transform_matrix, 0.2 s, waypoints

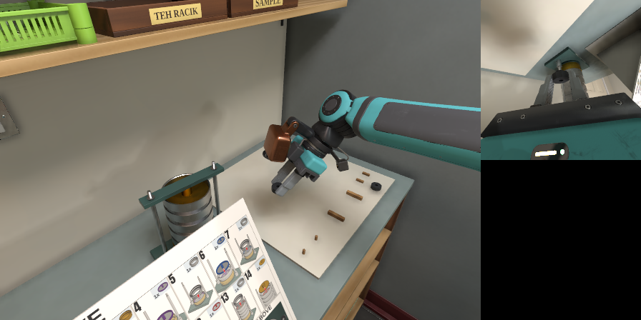R 656 60 970, 24 56 -79, -92 40 0, 30. Base. Camera 252 413 1407, 71 -43 -56, -54 -84 -3
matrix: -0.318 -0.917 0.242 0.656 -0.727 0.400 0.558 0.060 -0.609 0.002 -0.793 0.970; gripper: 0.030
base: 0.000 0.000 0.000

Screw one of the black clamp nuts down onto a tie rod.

matrix: -0.186 -0.972 0.143 0.694 -0.766 0.235 0.599 0.111 -0.615 0.002 -0.788 1.026; gripper: 0.000
